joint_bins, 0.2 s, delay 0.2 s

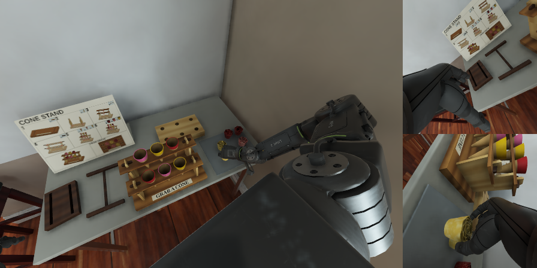R joints 44 75 -109 101 -58 -27 86, 384 -381 86, 45 -35 -82, 62 79 0, 32, tips 13 8 104, 12 69 105, 5 36 59, -8 34 52, -18 33 47. L joints -32 56 19 134 40 -64 30, 377 349 262, 0 0 -100, -100 0 0, 81, tips 13 10 103, 18 -89 104, 3 -89 105, -11 -90 102, -24 -88 86. Torso joints 930. Base. Head -34 52. Camera 114 -43 774, 51 -35 -78, -57 -82 0

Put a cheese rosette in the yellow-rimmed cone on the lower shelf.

138 137 127 147 154 129 100 56 128 128 128 128 128 128 128 128 128 128 128 128 128 128 128 128 128 128 128 128 128 128 255 128 128 128 128 128 128 128 128 128 128 128 128 128 128 128 128 128 128 128 128 128
